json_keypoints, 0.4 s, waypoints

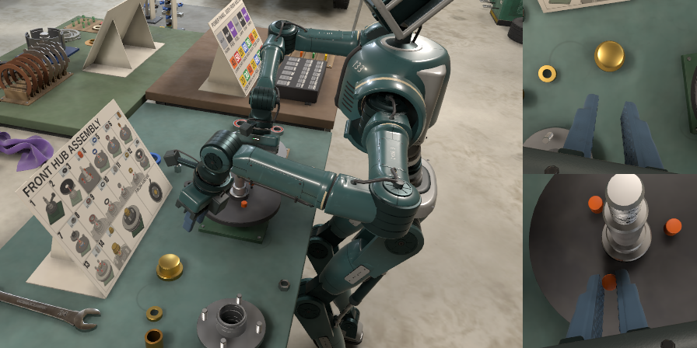R 342 182 108, -2 42 -91, 100 2 -1, 14. L 395 487 195, 31 -12 -94, -35 -94 0, 24. Base. Camera 126 1195 845, 15 -81 -57, -97 -23 6
{"right": {"points": [344.3, 131.1, 217.3, 325.5, 181.3, 108.5, 359.3, 181.8, 108.2]}, "left": {"points": [357.4, 501.3, 308.4, 387.1, 467.0, 195.2, 402.5, 507.8, 195.3]}, "base": [0.0, 0.0, 0.000]}

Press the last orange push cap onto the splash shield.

{"right": {"points": [344.5, 131.0, 199.7, 332.6, 181.3, 90.9, 352.6, 181.6, 90.7]}, "left": {"points": [357.5, 501.4, 308.4, 387.1, 467.1, 195.1, 402.5, 507.9, 195.2]}, "base": [0.1, 0.0, 0.000]}
